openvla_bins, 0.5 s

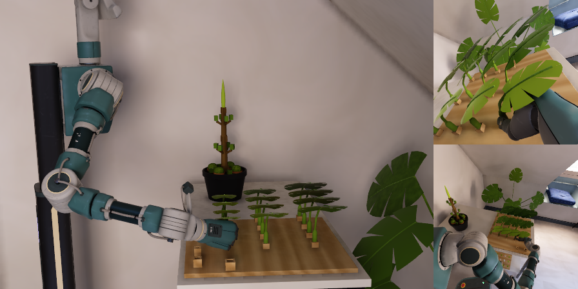R 28 252 1535, 16 32 93, 98 3 -18, 0, tips 15 36 123, 16 58 125, 7 44 68, -9 40 60, -21 40 54. Base. Camera 594, -2 -98 -19

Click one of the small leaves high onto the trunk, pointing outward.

128 126 127 132 128 128 0 128 128 128 128 128 128 128 128 125 128 129 126 128 129 126 128 128 128
